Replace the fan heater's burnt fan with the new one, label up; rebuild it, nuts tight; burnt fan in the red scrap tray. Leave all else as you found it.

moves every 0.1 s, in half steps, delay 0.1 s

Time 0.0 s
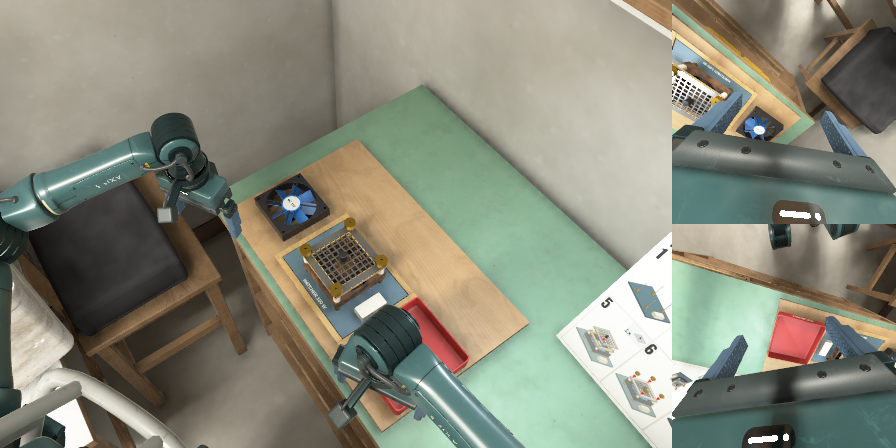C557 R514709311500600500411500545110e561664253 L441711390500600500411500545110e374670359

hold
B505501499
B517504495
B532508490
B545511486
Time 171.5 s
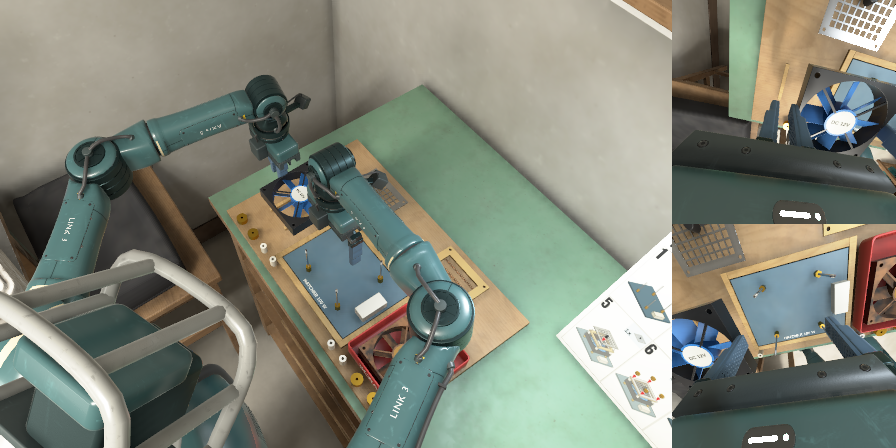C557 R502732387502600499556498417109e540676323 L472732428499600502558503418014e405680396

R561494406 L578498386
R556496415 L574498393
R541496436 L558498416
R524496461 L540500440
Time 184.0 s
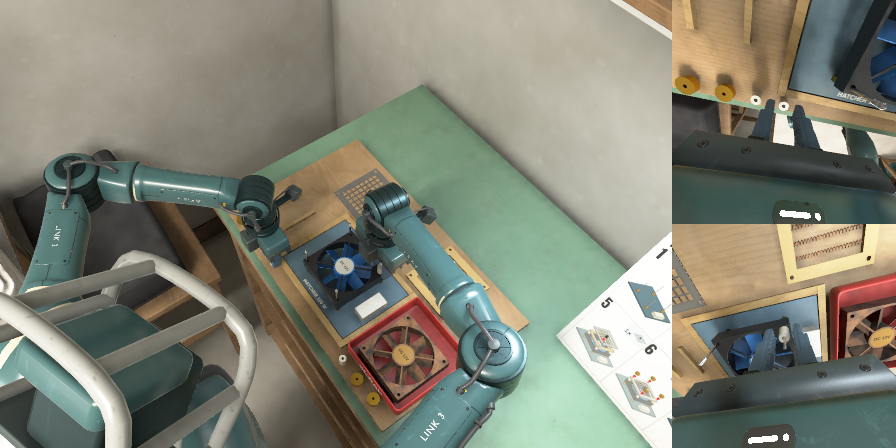C557 R519747383500600500557500418026e551685316 L463757395500600500557500418026e390691396

L499512502
hold
hold
L500498500500500500474
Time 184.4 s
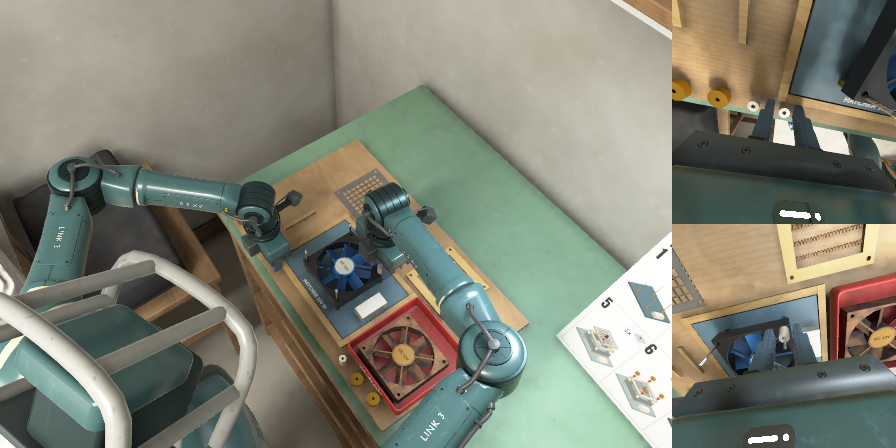C557 R519747383500600500557500418026e551685316 L463760395500600500557500418026e390692396

hold
hold
hold
hold
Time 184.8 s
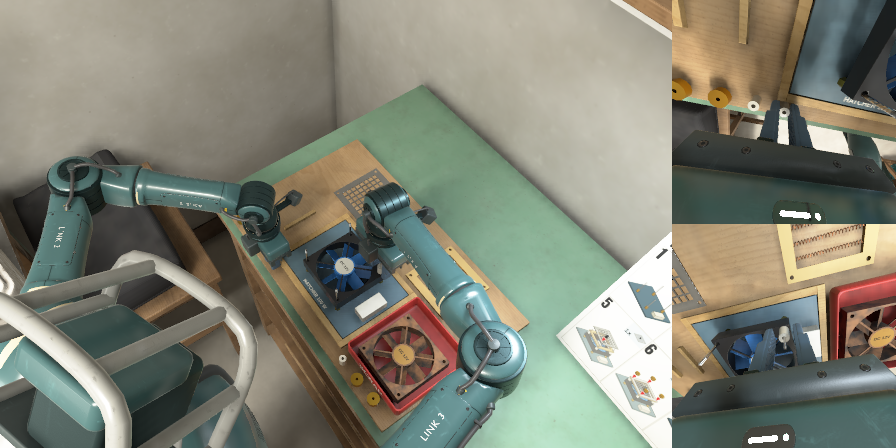C557 R519747383500600500557500418026e551685316 L463759395500600500557500418013e390691396

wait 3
R500488500 L500486500
R500472500 L500468500
R499448497 L500438500499500502500
R496432491 L502414501
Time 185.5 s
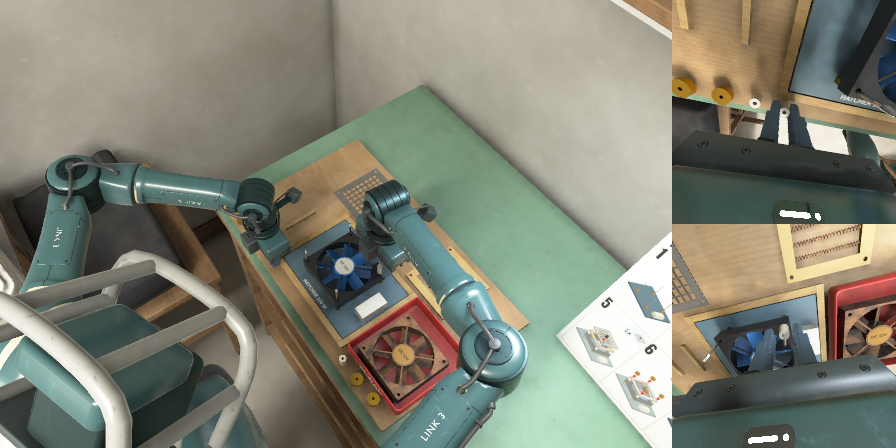C557 R519743383500600500557500418026e551682315 L463755395500600500557500418013e389689396

R489442472 L515402502
R477466449 L534408506
R467488427 L565432516
R458498410 L592460522e594474498
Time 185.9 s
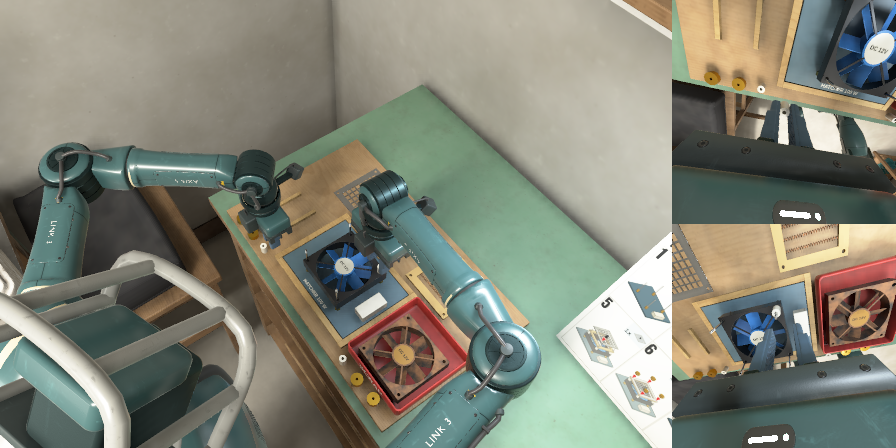C557 R515733373500600500557500418026e555678310 L471734397500600499557500418013e397681396

R455504401 L606482526
R454506398 L607494527
R454516402500500500500 L603500527
R457530412 L595500524
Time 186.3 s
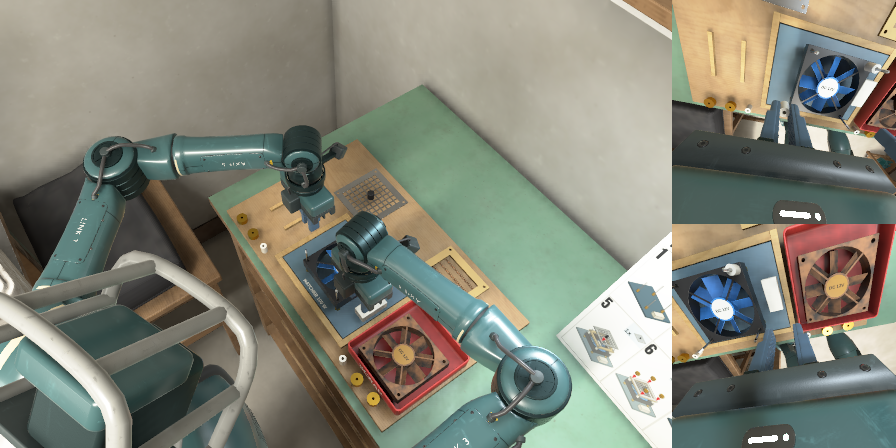C557 R506734354500600501557500418026e561677302 L491731402499600499557499418013e420679393

R468554432 L570500519
R479570457 L544502512
R489562479e502522501 L521502508
R495542492e498514503
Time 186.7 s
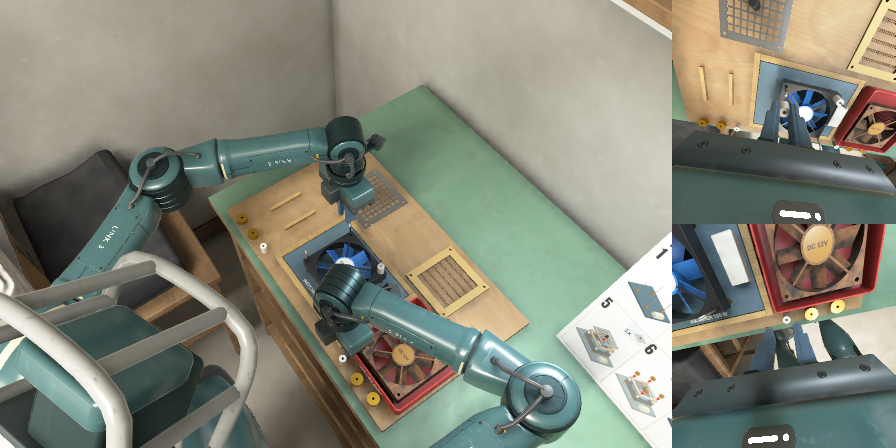C557 R500747341500600500557500418026e563683301 L504731406499600499557500418013e432679388

R498520499
hold
hold
hold
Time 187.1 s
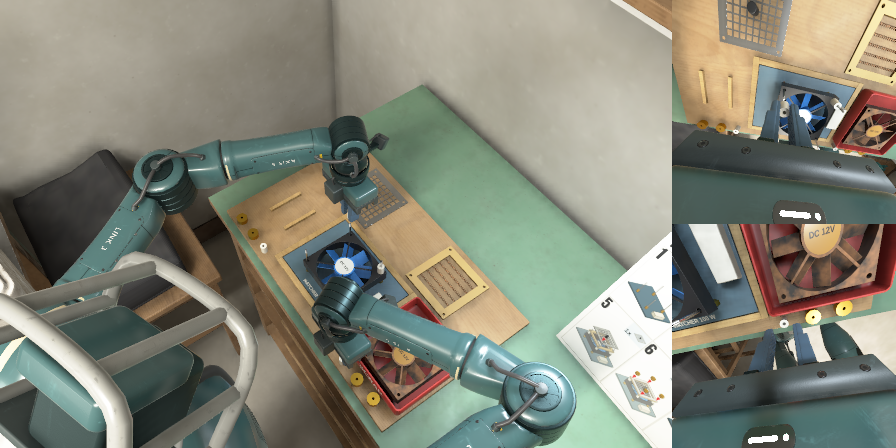C557 R500750341500600500557500418026e562684301 L504731406500600500557500418013e432679388

hold
L500514500
L498524499501500498500
L498524499
L498518499
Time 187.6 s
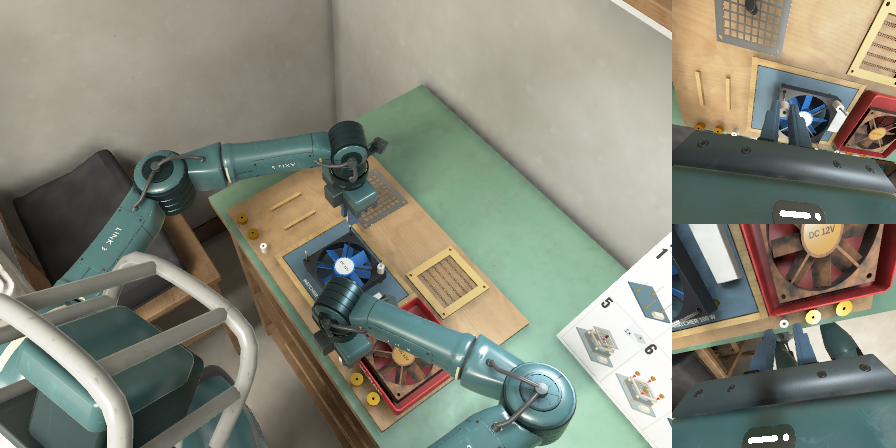C557 R500750341500600500557500418026e562684301 L504735406500600500557500418013e431681389

L500516500
L500518500
L500524500
L500532500
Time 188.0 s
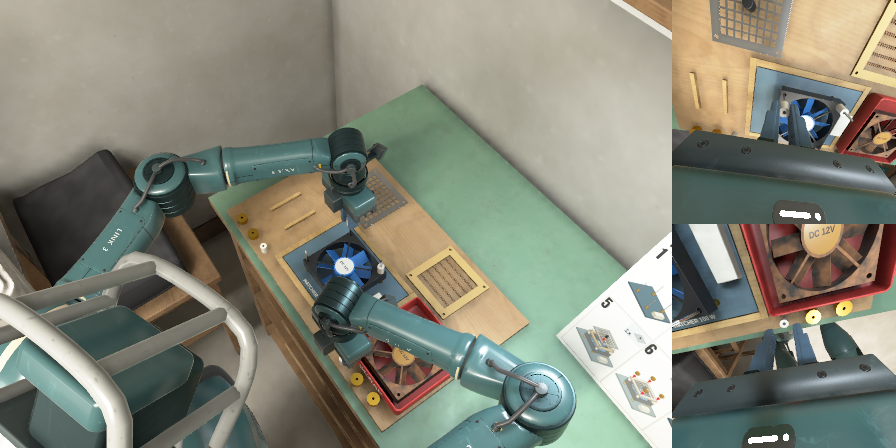C557 R500750341500600500557500418026e562684301 L504740405500600500557500418013e431683389

L500540500
L499542502
L499532502
L500518500
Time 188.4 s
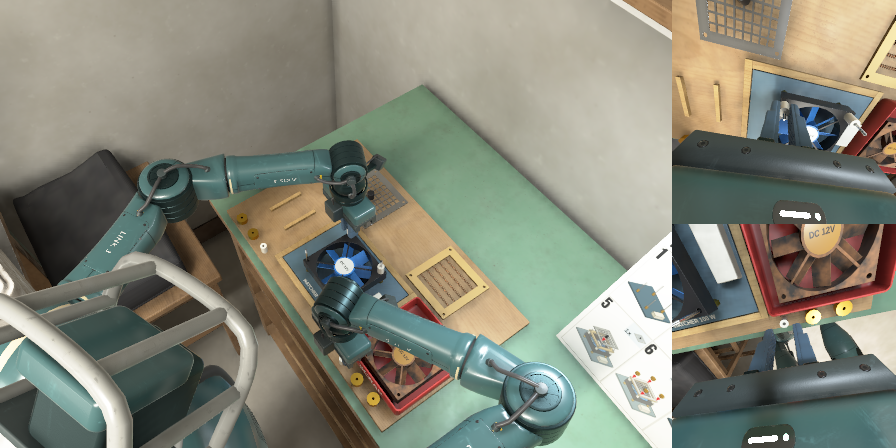C557 R500750341500600500557500418026e562684301 L504747406500600500557500418013e431687389

hold
hold
L500504500
hold
hold
L500500500
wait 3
R502512501500502500500 L500500500500500500513
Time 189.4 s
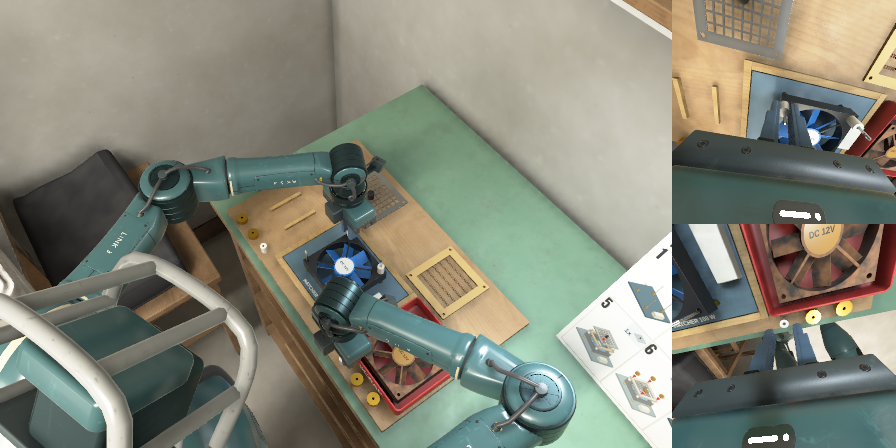C557 R500750341500600500557500418026e562684301 L504747406500600500557500418013e431688389

R503524499
R501536498
R500542500
R500538500
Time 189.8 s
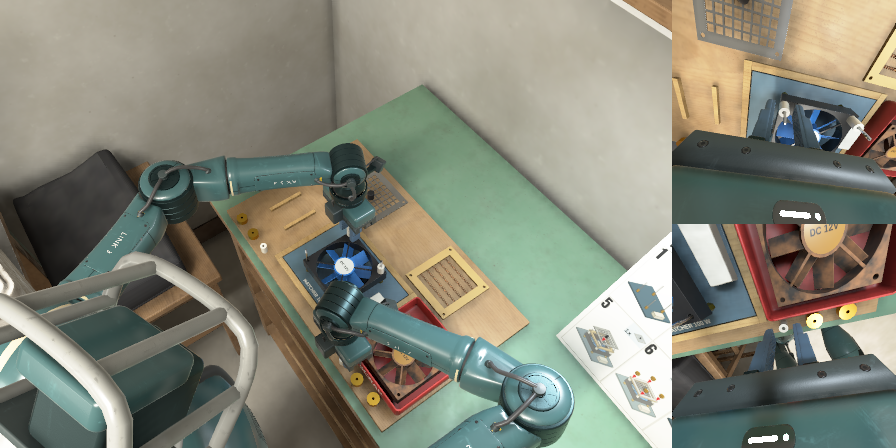C557 R500755341500600500556500417026e562688301 L504747406500600500557500418026e431688389

R500524500
R500510500
hold
R500500500
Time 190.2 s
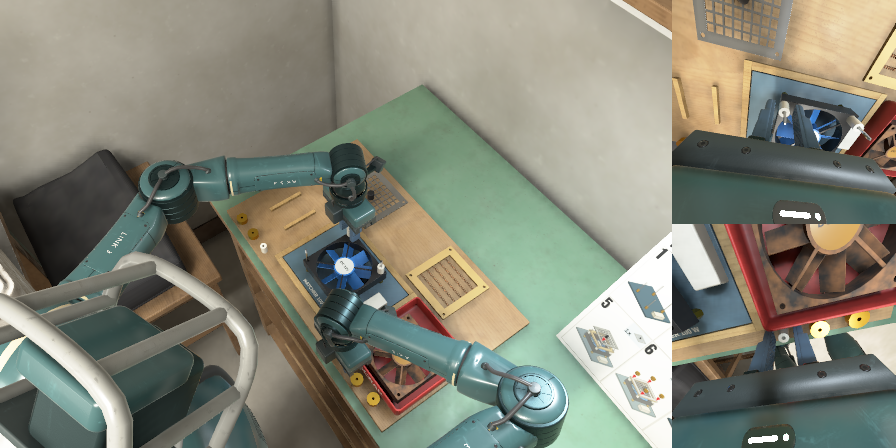C557 R500760341500600500556500417026e562690301 L504747406500600500557500418026e431688389

R500500500498500499474
hold
hold
hold
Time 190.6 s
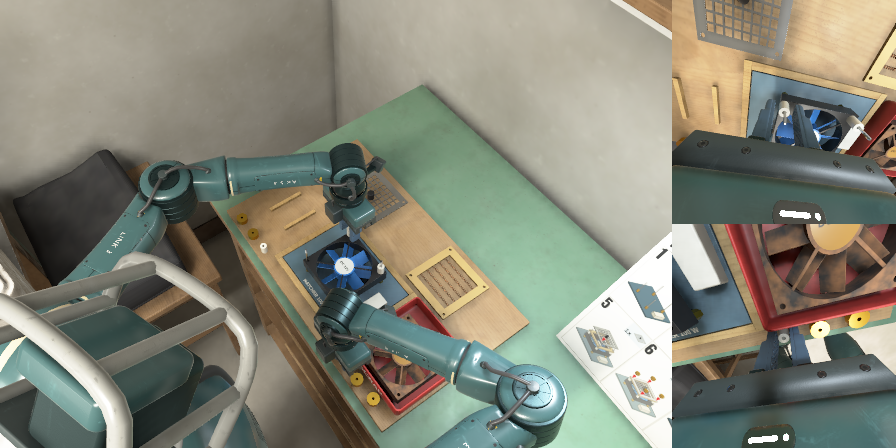C557 R500760341500600499556499417013e562690302 L504747406500600500557500418026e431688389

hold
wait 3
R500486500503500499500 L500488500
R500468500 L500472500
R498440499 L498448499
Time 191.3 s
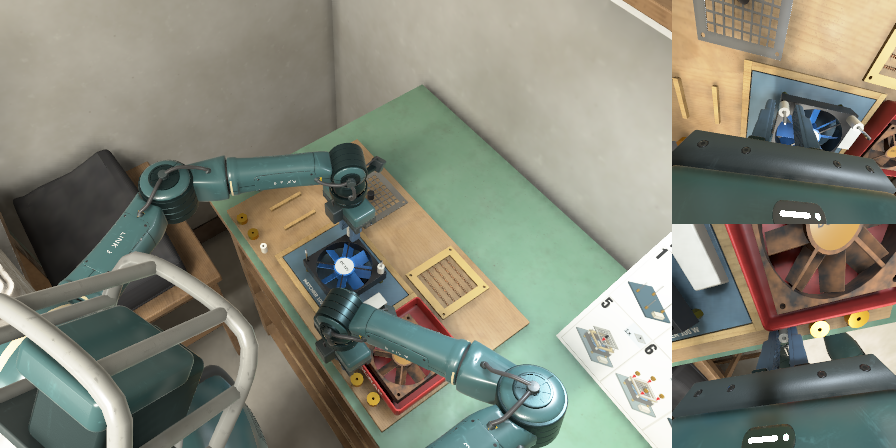C557 R500758341500600501556500417013e562688301 L504746406500600500557500418026e431686389

R499418502 L491434499
R497406512499500502500 L471444499
R497406528e488446509 L445466495
R493428559 L417488495
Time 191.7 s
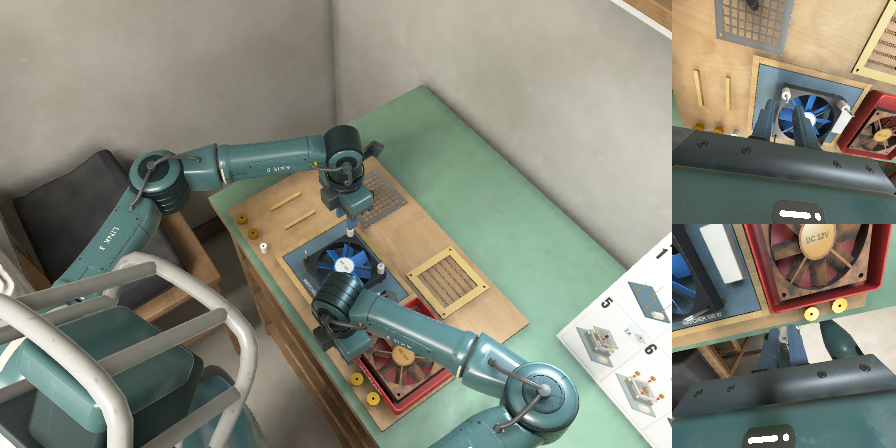C557 R500740343500600501556501417013e562678301 L499734405500600500557500418026e424681392

R490452583 L398498495
R490478594 L389504494
R492490591 L389508494
R495498567 L392516494
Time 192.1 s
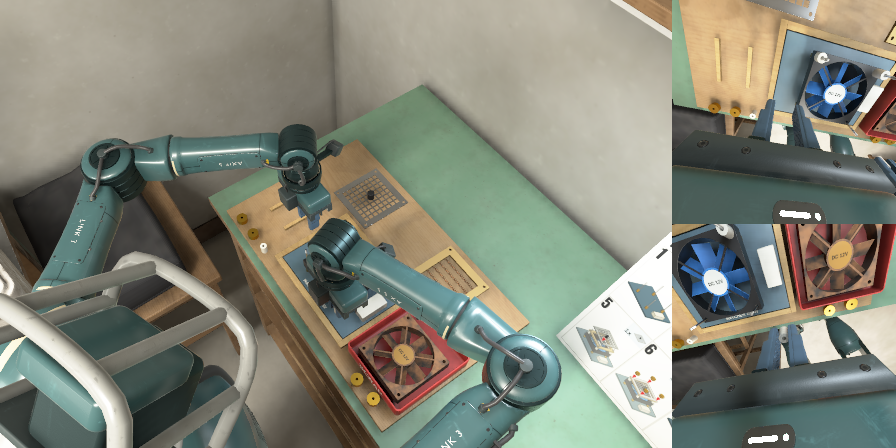C557 R498731360500600500556500417013e553675312 L478733404501600501557500418026e400681396

R498500543 L399530493499498502500
R499502521 L426554495
L453570497
L478562498
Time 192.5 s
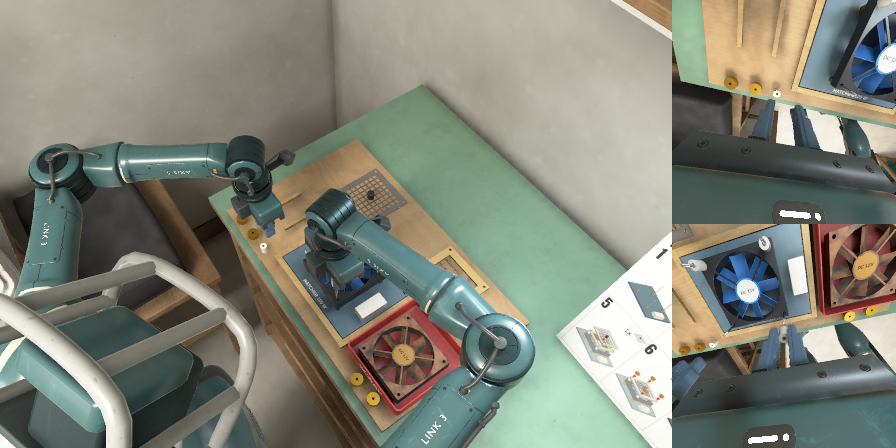C557 R498731368500600500556500417013e550675315 L459742403501600500557500418026e384686395

L493542500
L500520500
L500506500
L500500500
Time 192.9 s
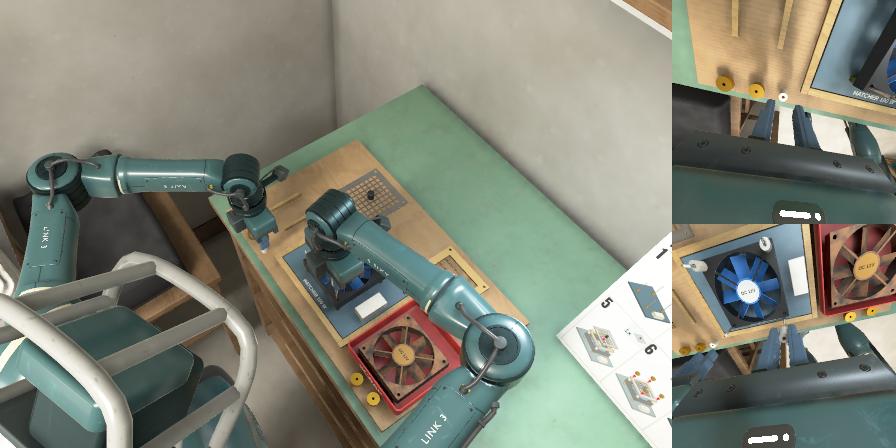C557 R498731368500600501556500417013e550675315 L458750403500600500557500418026e384688395

hold
hold
R502512501
R502522501499500502500
R503526499
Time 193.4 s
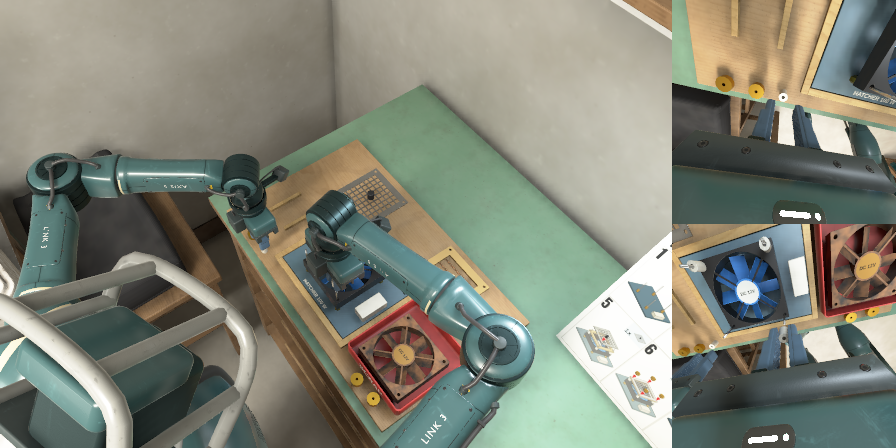C557 R498734368500600500556500417013e550677315 L458750403500600500557500418026e384688395

R502520501
R500516500
R500516500
R500524500
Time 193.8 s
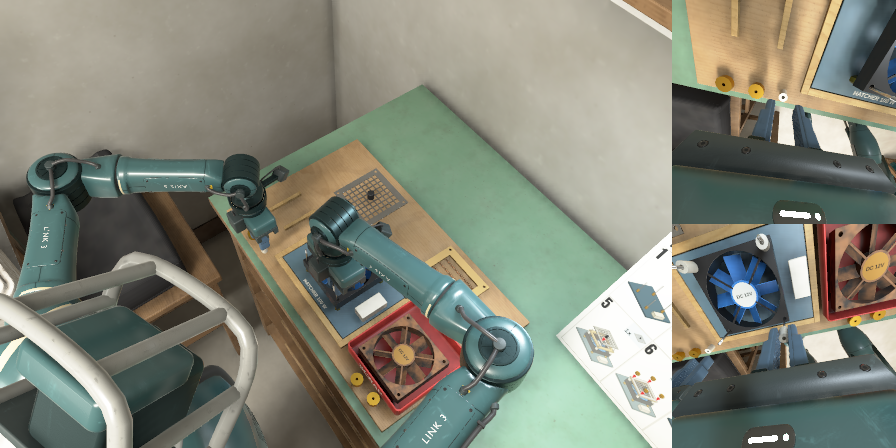C557 R498738368499600500556500417013e551679315 L458750403500600500557500418026e384688395

R500534500
R500542500
R500542500
R500532500
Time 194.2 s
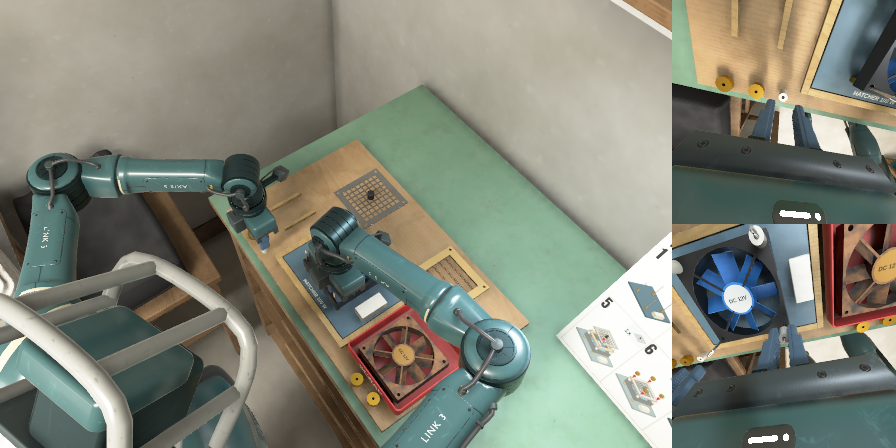C557 R498746368499600500556500417013e551683315 L458750403500600500557500418026e384688395

R500518500
hold
hold
hold
R500502500500500500513 L501512503
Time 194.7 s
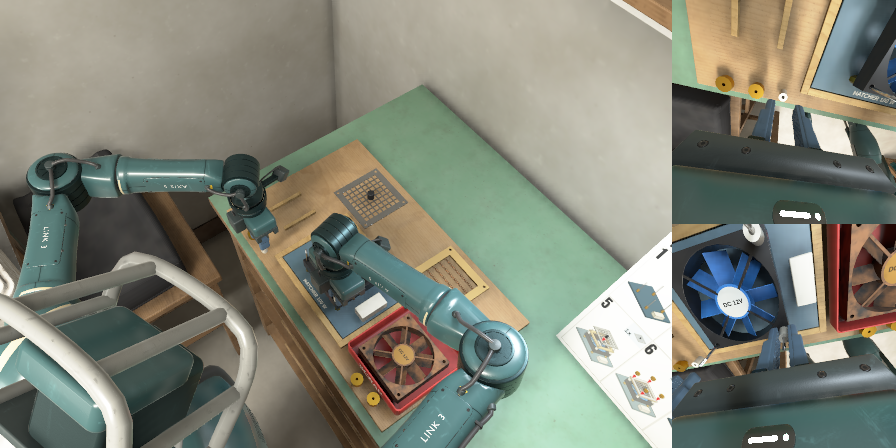C557 R498748368499600500556500417013e551684315 L458749402500600500557500418026e384688395

L501524503
L502536504
L501542505e504512500
L501538503e504510500
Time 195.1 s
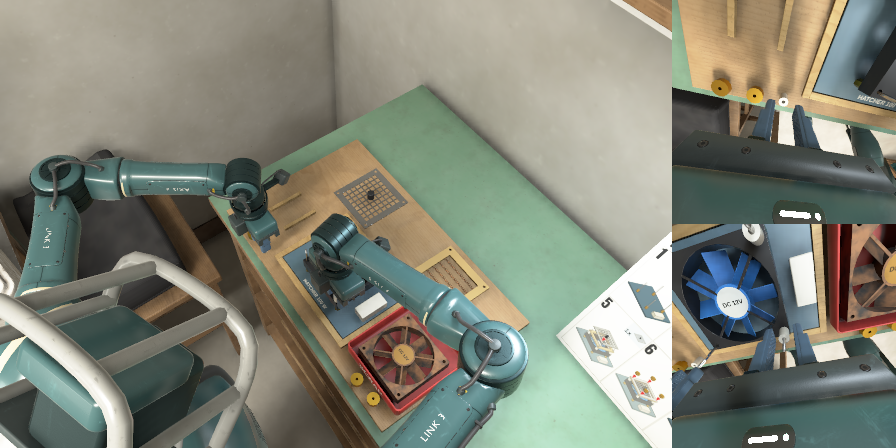C557 R498748368499600500556500417026e551684315 L458755403500600500557500418026e385691395

L500524500e504508500
L500512500e500504500
hold
hold
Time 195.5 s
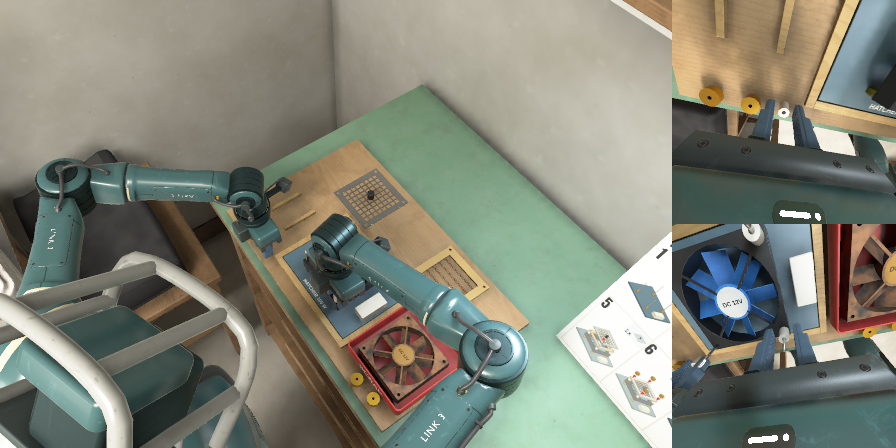C557 R498748368499600500556500417026e551684315 L458760403500600500557500418026e385692395

L500498500500500500474
hold
L500500500
hold
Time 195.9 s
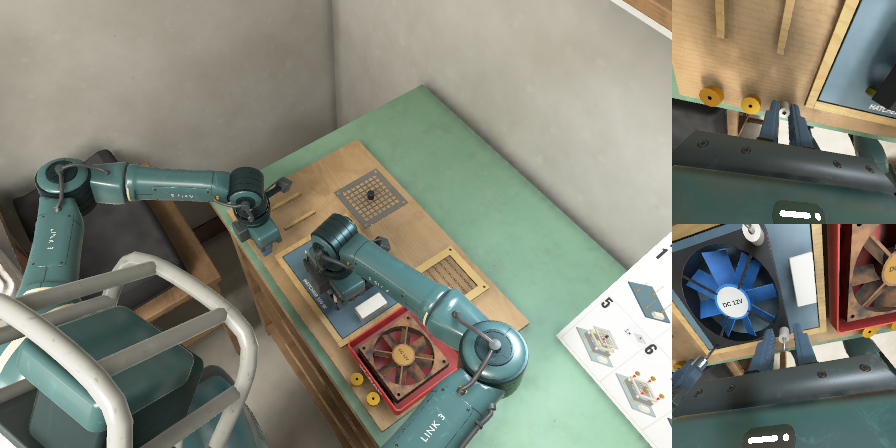C557 R498748368499600500556500417026e551684315 L458760403500600500557500418013e385692395

hold
hold
R500486500 L500488500
R500466500 L500470500
R504442500501500498500 L500440500
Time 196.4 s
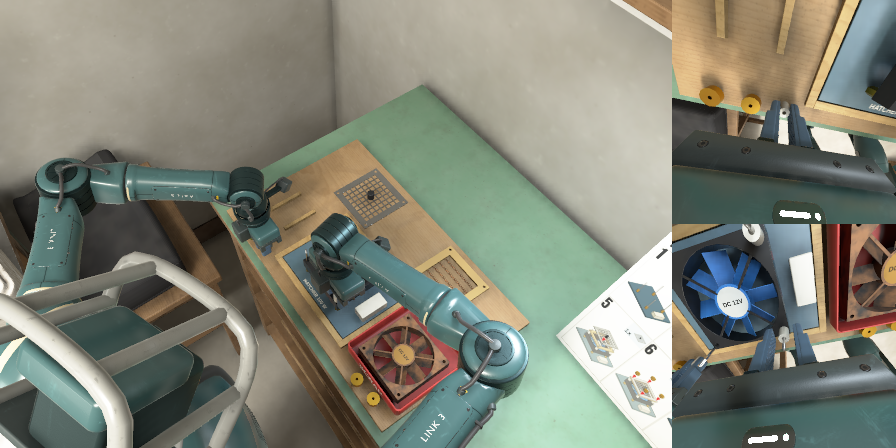C557 R498746368499600500556500417026e551683315 L458758403500600500557500418013e385690395

R512430500 L501416498
R537444504504498493500 L511404493
R569470506508498486500 L525406485
R600492508513500482500 L552428471
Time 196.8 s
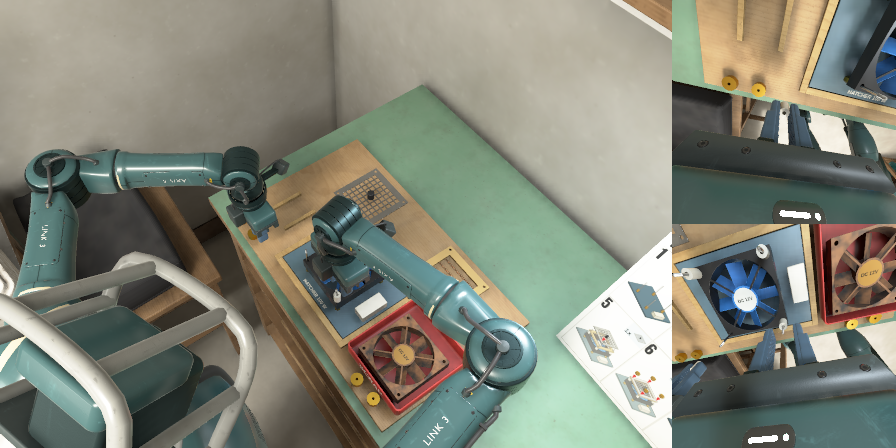C557 R506733369505600504557500418026e554676311 L460738402500600500557500418013e386683395

R617500512515500479500 L575454461
R624502511516500477500 L585478455e585478502
R624500511517500475500 L580492457
R624498511517500475500e530492450 L560498466
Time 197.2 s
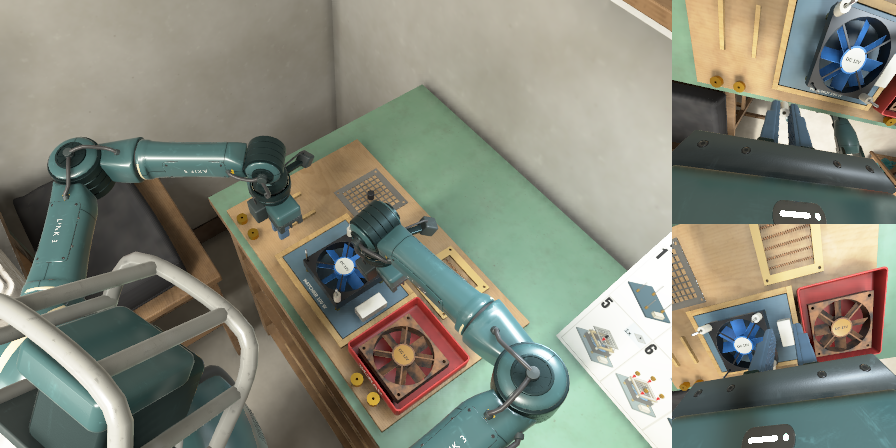C557 R532733372521597515557501418026e562675301 L477731393500600500557500418013e403678396

R622502510515500474500e525494454 L538500479
R618512510514500476500 L517500491
R609526509515500479500
R582554507512500484500 L500500500500502500500
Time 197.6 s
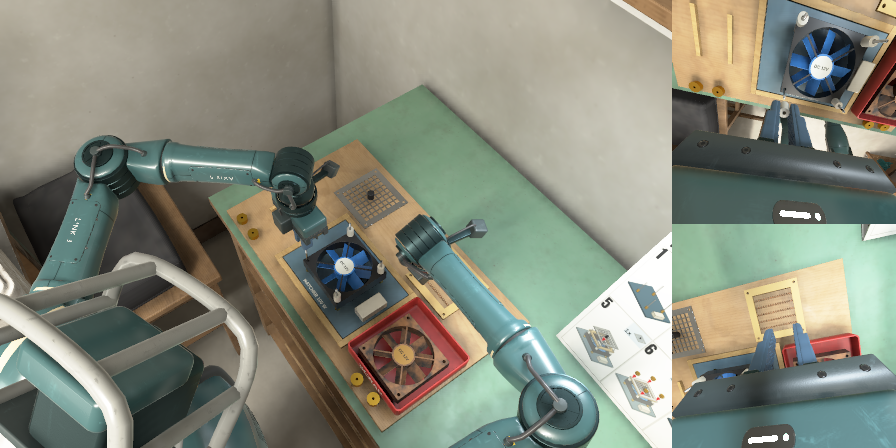C557 R554735374535590525557500418026e567677292 L482731390500600500557500418013e408678395

R548574505506500490500
R520568502503500495500
R504546500
R498522499
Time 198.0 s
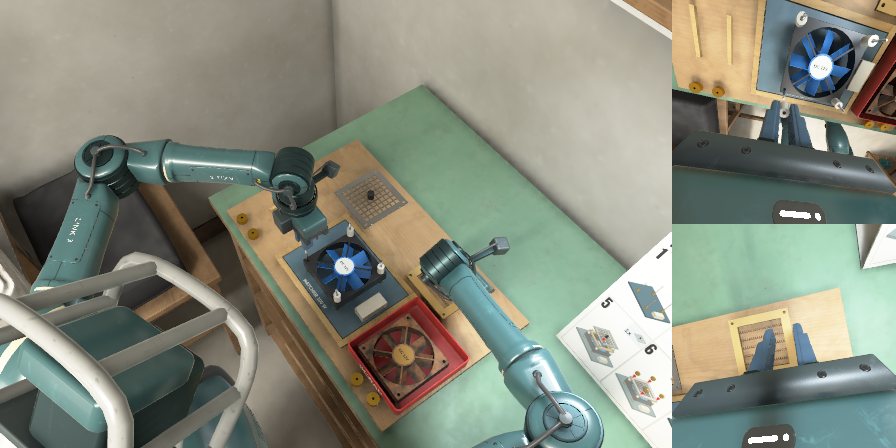C557 R563748374541587529557500418026e568683291 L482731390500600500557500418013e408678395

R500508500
hold
hold
hold
L500512500
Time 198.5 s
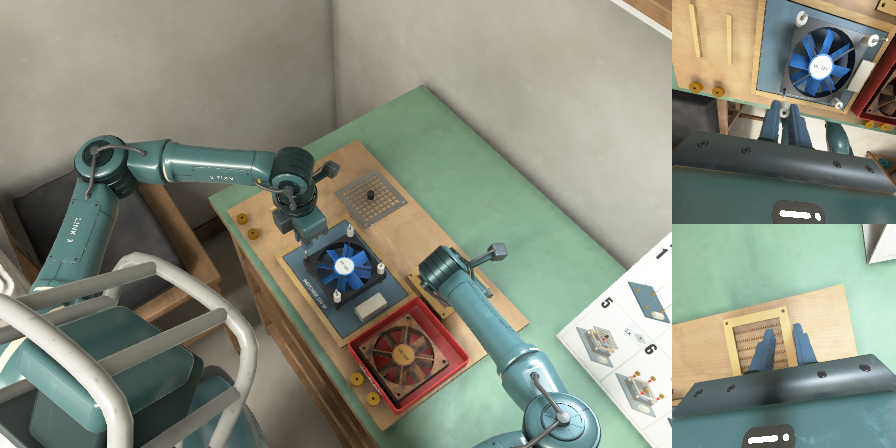C557 R563750374541587529557500418026e568684291 L482731390500600500557500418013e408678395

L502522501
L502524501
L502518501
L500516500
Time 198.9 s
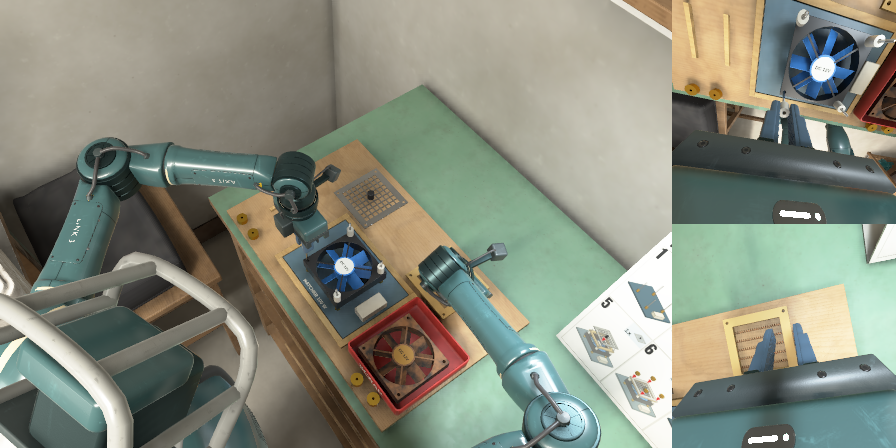C557 R563750374541587529557501418026e568684291 L482736391500600500557500418013e408680395

L500516500
L500524500
L500534500
L500540500
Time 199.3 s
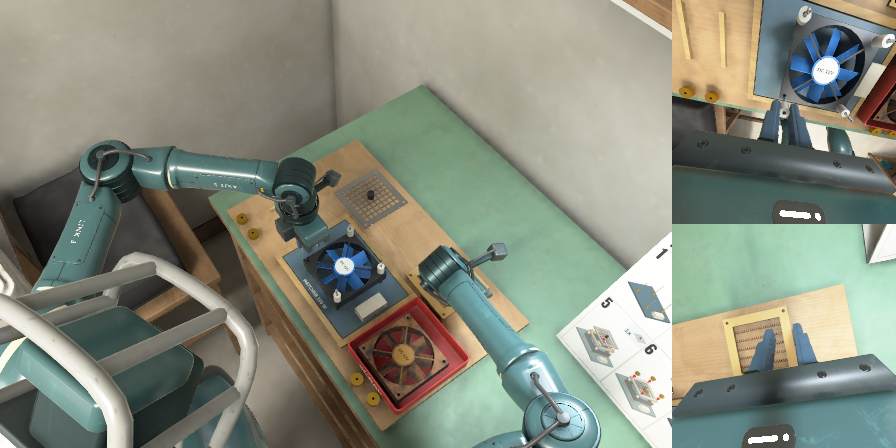C557 R563750374541587529557501418026e568684291 L482740391500600500557500418013e408683396

L500542500
L500532500
L500518500
hold
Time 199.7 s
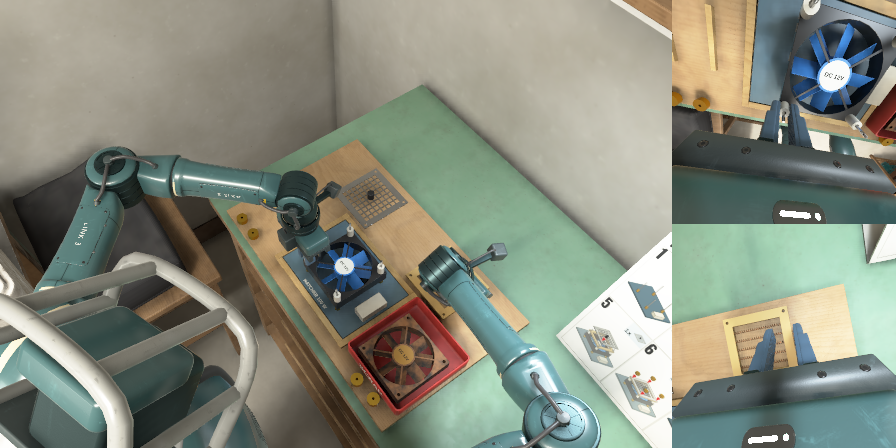C557 R563750374541587529557501418026e568684291 L482747390500600500557500418013e408686396

hold
hold
R500516500 L500502500500500500513
R498530499498500499500
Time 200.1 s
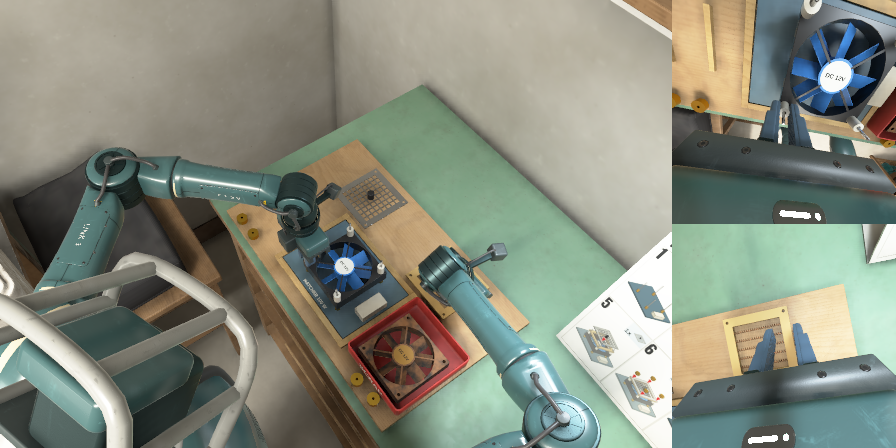C557 R563751374541587529557501418026e568684291 L482747390500600500557500418013e408686396

R498540499e496514511
R500540500e497514510
R501532498e497510505
R501520498
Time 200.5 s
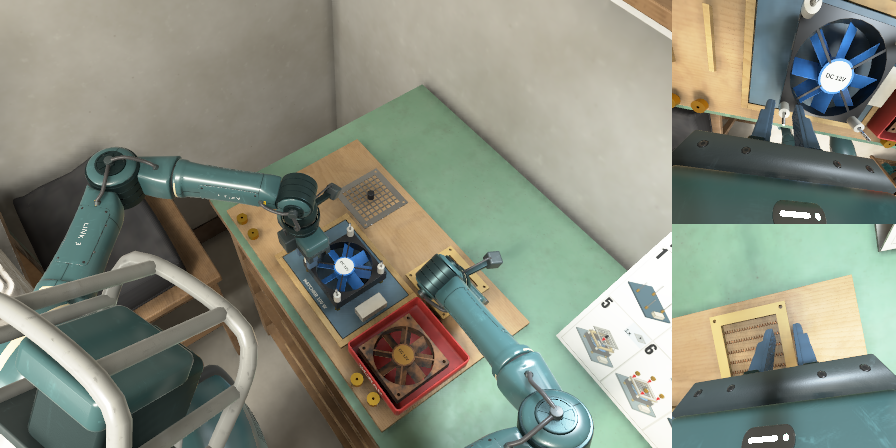C557 R563759374541587528557500418026e567687293 L482748391500600500557500418026e408686396

R500508500
hold
R500502500500502500500
R500502500500502500474
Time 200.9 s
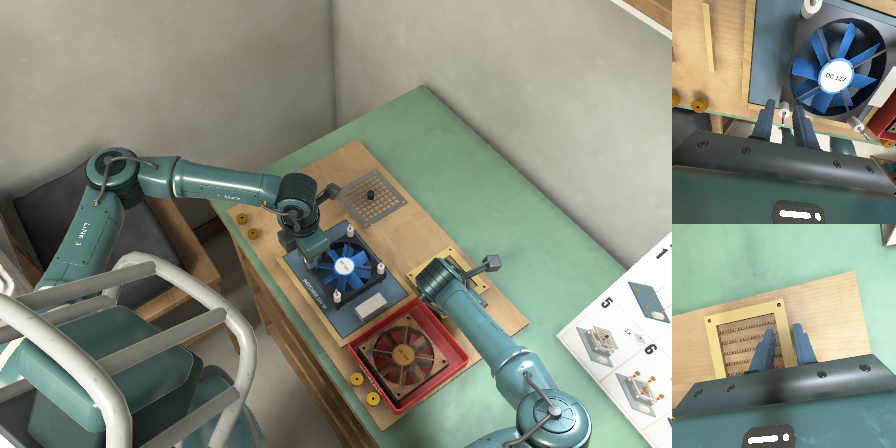C557 R563760374541587528556500417026e567687293 L482748390500600500557500418026e408686396

R500502500500500500500
hold
hold
hold
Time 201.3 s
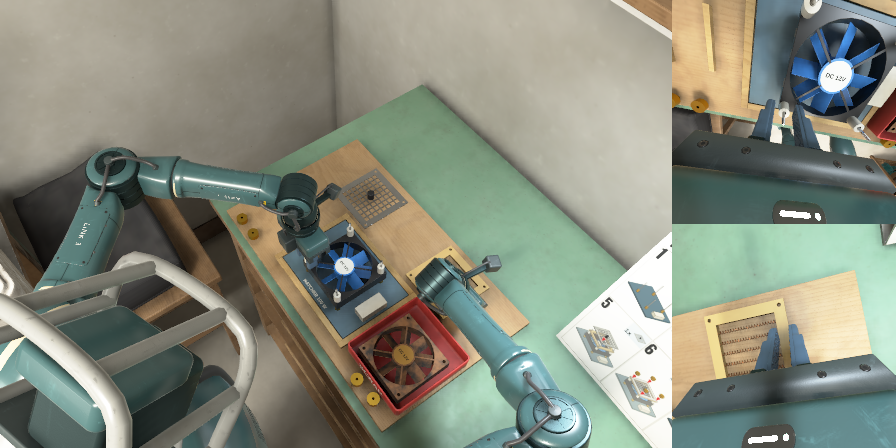C557 R563760374541587528557500418015e567688293 L482748390500600500557500418026e408686396

hold
R500486500 L500484500
R500466500 L500464500
R499434502 L502440504
R495410501 L507430511502500497500
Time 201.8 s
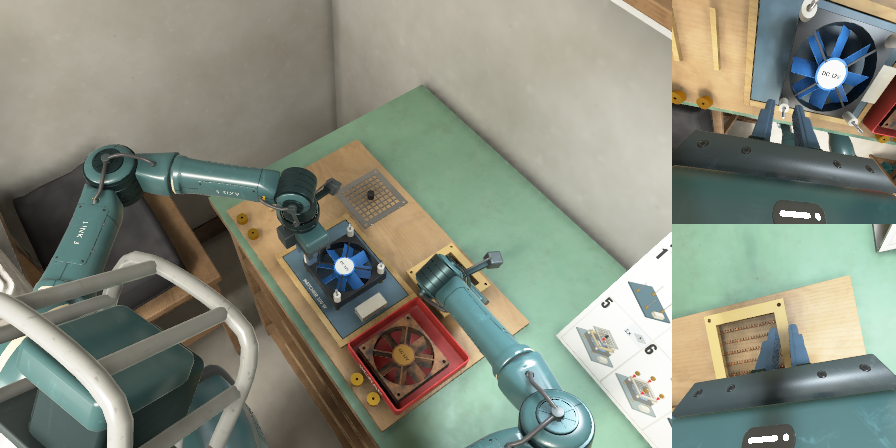C557 R563753374541587528557500418015e567684292 L482741391500600500557500418026e408683396

R477402500 L527446537506500490500
R452412502 L546474563510500483506
R422442505e481462528 L563494586515500479500
R400472508 L572500601518500474500
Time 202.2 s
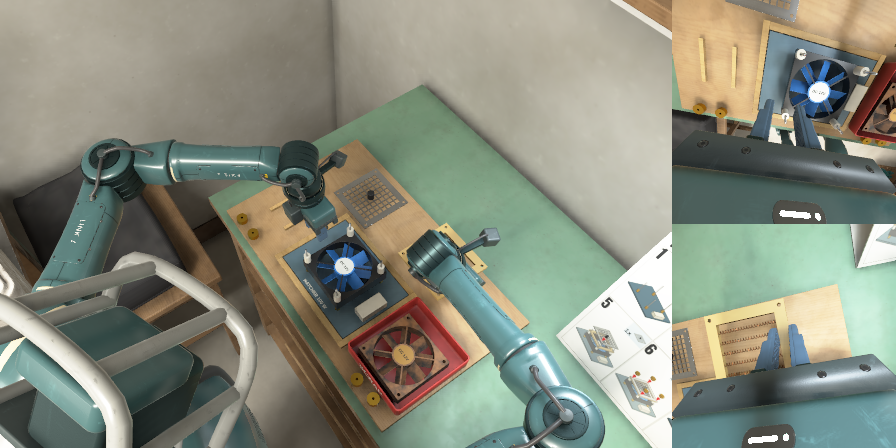C557 R553735374541587528557500418015e566676294 L491733403511599507557500418032e411681395

R386490507 L576500606520500470500
R382498506 L576502606520500470500
R382502506 L576508603521500473500
R385502506 L571520599521500473500
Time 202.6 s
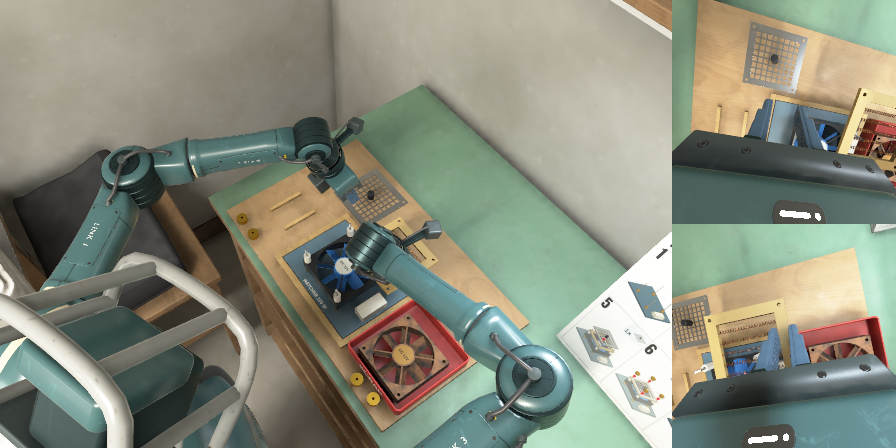C557 R529734376542586528556500417015e557674307 L507734425530593521557500418032e419685393

R389500506 L556546578516500477500
R397500504 L536570552511500486500
R425502504e455494541 L518566525507500492500
R454500503 L507548509
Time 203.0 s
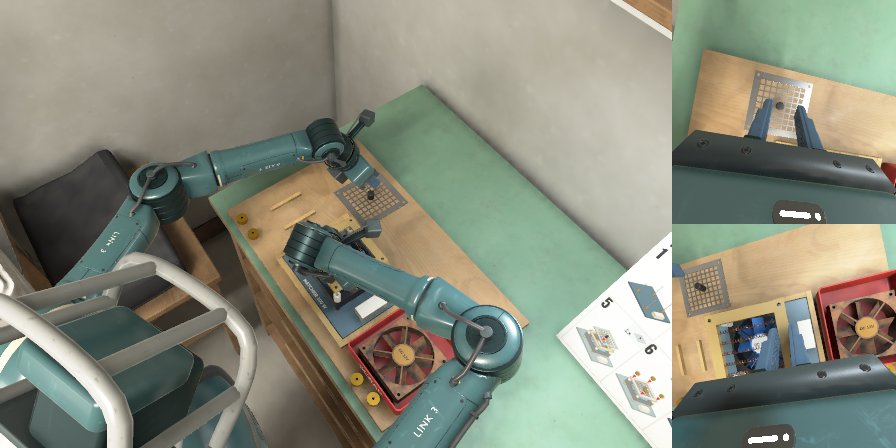C557 R507734377542586528556500417015e545674319 L516746437541587528556500417032e426693391

R478498501 L501526503
hold
hold
R500500500
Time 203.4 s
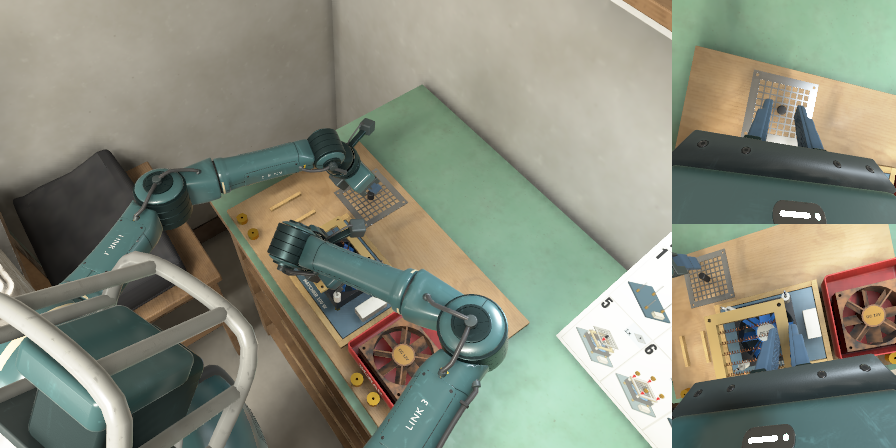C557 R505734377541587528556500417015e544674320 L516749438541587528557500417032e426695391

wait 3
R515502502502498501500
R527506505
R530510504
R523510504500498500500
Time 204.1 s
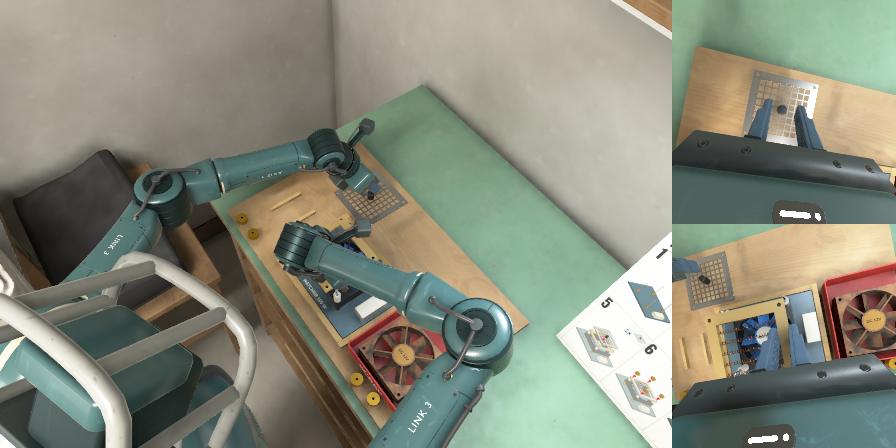C557 R509735377541587529557501418015e546674318 L516749438541587528557500418032e426695391

R515512502
R506516501
R500524500
R497528501
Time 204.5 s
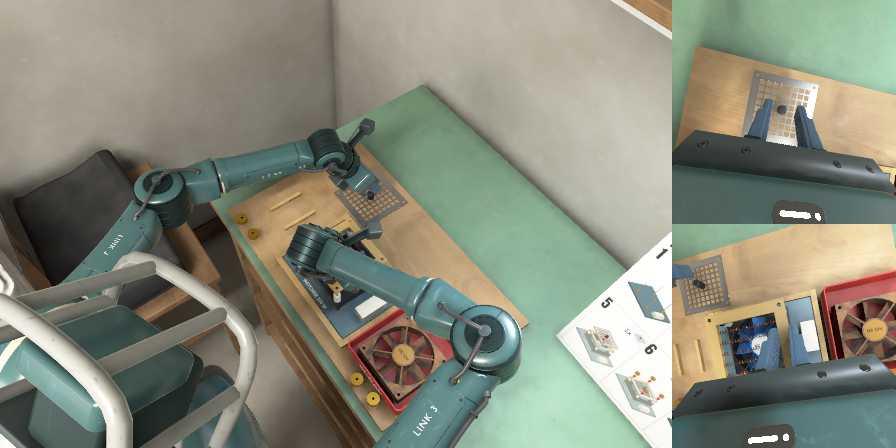C557 R511738378541587529558500418015e548676318 L516749438541587528557500418032e426695391

R498524499
R500516500
R500508500
hold
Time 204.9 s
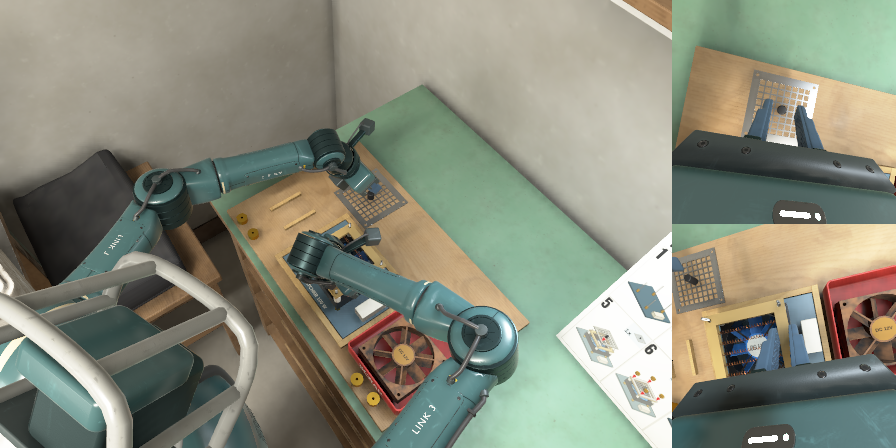C557 R511743378541587529558500418015e547678318 L516749438541587528557500418032e426695391

hold
R500502500500500500510 L501512498
R500502500500500500509 L503524499
L502538501
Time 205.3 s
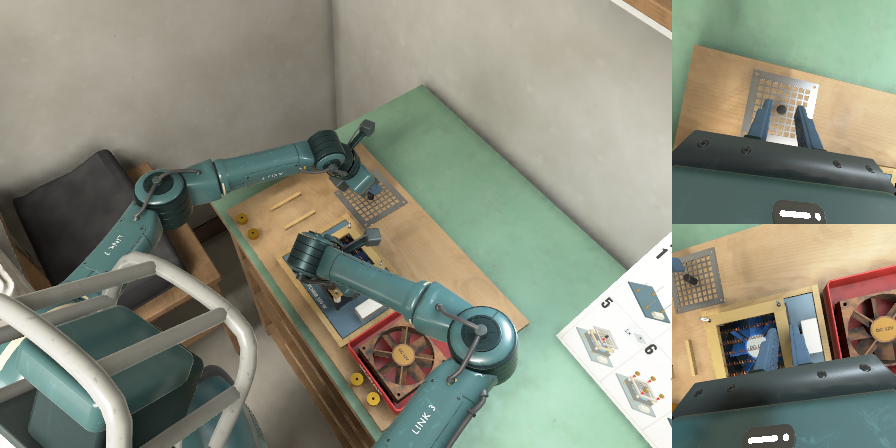C557 R511743378541587529558500418024e547678318 L516752437541587528557500418032e426696391

L502546501
L501540498499500497500
R500502500 L500524500
L499510502
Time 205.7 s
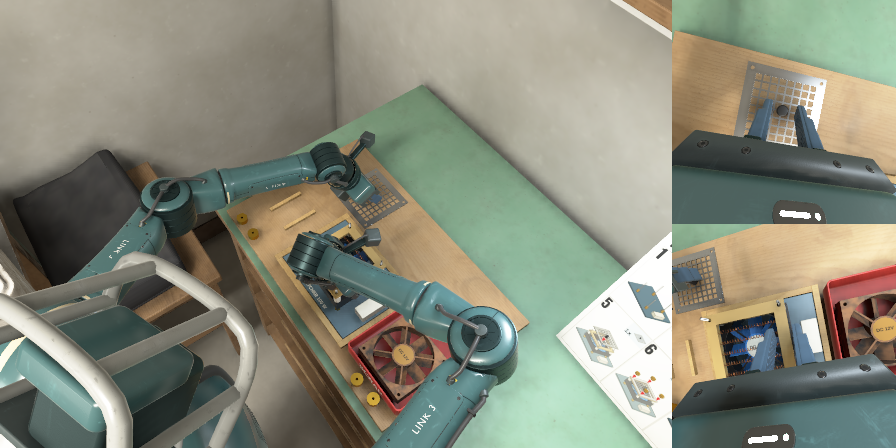C557 R511743378541586529558500418024e547678318 L516759437542586528557499418032e427700390

hold
hold
L500500500502500501468
hold
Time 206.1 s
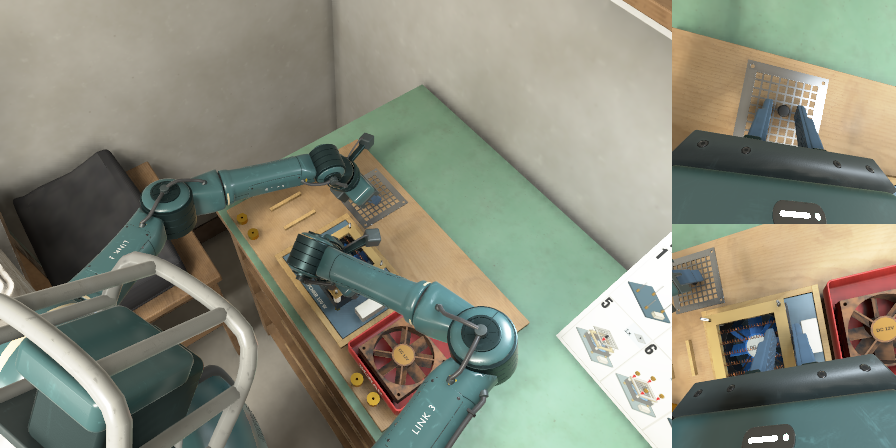C557 R511743378541586529558501418024e547678318 L516759437542586529557500418026e427700390

L500500500500500500500
hold
hold
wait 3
R500486500 L499486502
